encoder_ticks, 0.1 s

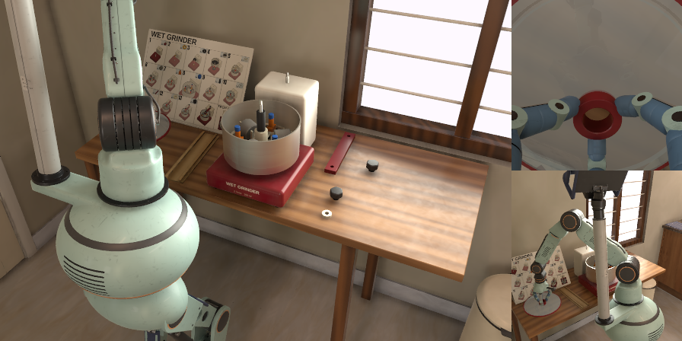R joints -40 41 104 -9 30 -44, 359 324 69, 0 0 -100, -3 100 0, 35, tips 0 -25 145, 22 14 145, -22 13 145. Torso joints 278. Base. Camera -765 -689 979, 71 36 -61, 44 -90 -2
1596,2512,3227,1940,2389,1549,35,0,-25,145,22,14,145,-22,13,145,278,0,0,2048

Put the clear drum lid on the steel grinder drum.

1613,2436,3265,1954,2427,1518,20,0,3,128,-14,-9,117,14,-7,119,278,0,0,2048
